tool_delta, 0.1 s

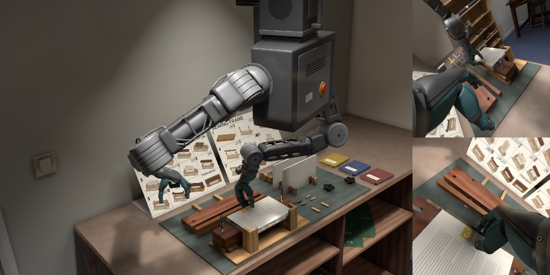R 112 941 1520, 28 90 -34, -55 44 71, 19, tips 14 30 124, 25 65 126, 5 63 125, -10 41 58. L -178 859 1469, 0 100 0, -95 0 -30, 86, tips 15 4 124, 24 -97 125, 6 -97 125, -10 -40 66. Base. Camera 1059, -2 39 92, 100 6 0

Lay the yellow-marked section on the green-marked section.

R500498501488500499516t501493500i499506499m502507500r500499506 L500500500t500500500i500500500m499500500r500500500 B500500500
